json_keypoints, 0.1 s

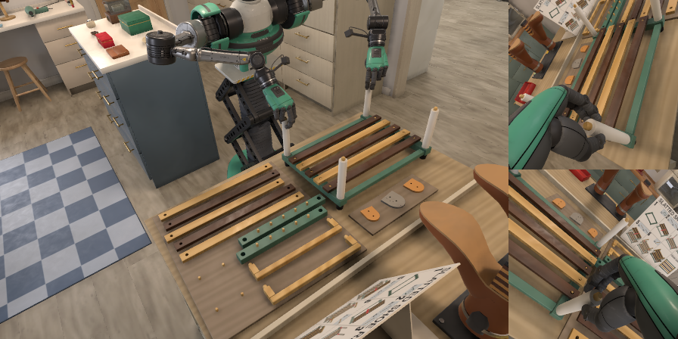R 537 -197 190, -1 1 -100, 100 8 -1, 16, tips 14 30 124, 24 60 125, 6 62 125, -10 43 56, -22 42 51. L 537 202 187, -1 1 -100, -73 68 2, 16, tips 16 -31 124, 23 -62 124, 6 -63 124, -10 -43 56, -22 -42 51. Base. Camera 1360 -764 839, -68 35 -65, 53 84 -11
{"right": {"points": [537.8, -197.6, 309.6, 519.0, -198.4, 189.7, 555.1, -195.5, 189.5], "thumb": [14.3, 29.9, 123.9], "index": [24.0, 60.2, 125.1], "middle": [5.8, 62.1, 124.8], "ring": [-10.0, 42.6, 55.7], "little": [-21.8, 41.6, 51.0]}, "left": {"points": [538.6, 199.9, 307.0, 523.9, 213.9, 187.3, 550.2, 189.3, 186.6], "thumb": [15.8, -31.2, 123.9], "index": [23.4, -62.0, 124.1], "middle": [6.3, -62.6, 124.3], "ring": [-9.8, -43.1, 55.8], "little": [-22.2, -42.0, 50.7]}, "base": [0.0, 0.0, 0.000]}

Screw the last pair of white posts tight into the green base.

{"right": {"points": [539.9, -197.9, 307.2, 529.0, -194.7, 187.3, 549.5, -201.3, 187.2], "thumb": [16.3, 43.0, 119.9], "index": [22.7, 53.7, 123.1], "middle": [5.8, 57.1, 122.7], "ring": [-10.5, 42.1, 55.7], "little": [-21.2, 40.9, 51.3]}, "left": {"points": [539.3, 199.4, 306.6, 533.9, 210.3, 186.7, 542.7, 190.8, 186.5], "thumb": [15.2, -51.3, 116.9], "index": [22.4, -55.3, 122.1], "middle": [6.3, -55.1, 121.2], "ring": [-9.9, -43.3, 55.7], "little": [-21.9, -42.1, 50.6]}, "base": [0.0, 0.1, 0.000]}
